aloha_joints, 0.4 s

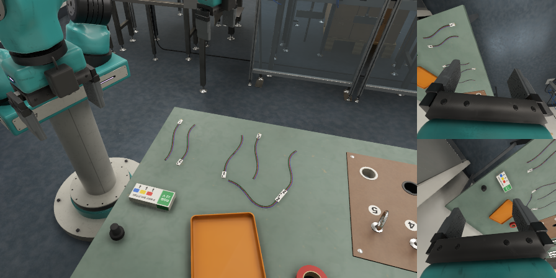R joints -14 33 83 -21 70 22, 667 -217 1104, 0 0 -100, 0 100 0, 94. L joints -11 25 101 -23 61 23, 596 251 1071, 0 0 -100, 0 100 0, 94. Camera 1084 -345 1400, -47 54 -70, 76 65 -1
[-0.194, 0.430, 1.756, -0.396, 1.060, 0.408, 1.00, -0.241, 0.572, 1.450, -0.361, 1.228, 0.382, 1.00]

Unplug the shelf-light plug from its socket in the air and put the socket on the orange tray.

[-0.198, 0.447, 1.743, -0.406, 1.057, 0.391, 0.89, -0.238, 0.581, 1.433, -0.340, 1.238, 0.405, 0.95]
